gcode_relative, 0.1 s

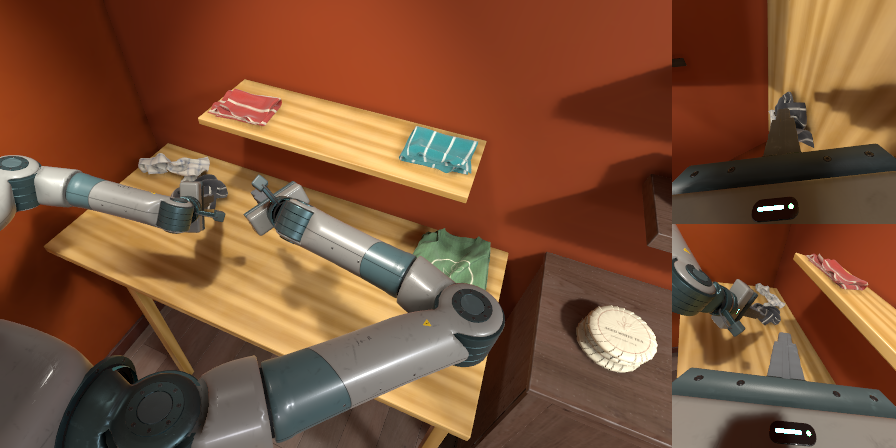R 636 -140 296, 66 59 -46, 74 -64 22, 0. L 742 69 139, 80 17 -58, -57 -10 -82, 0. Base. Camera -31 -462 983, 66 13 -74, 21 -98 2

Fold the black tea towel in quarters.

T1 G91 G1 X-1.0 Y-0.7 Z-9.3 A2.5 B0.6 C-0.9 S0.0
T2 G91 G1 X12.2 Y1.7 Z-15.4 A-0.4 B-0.7 C1.9 S0.2
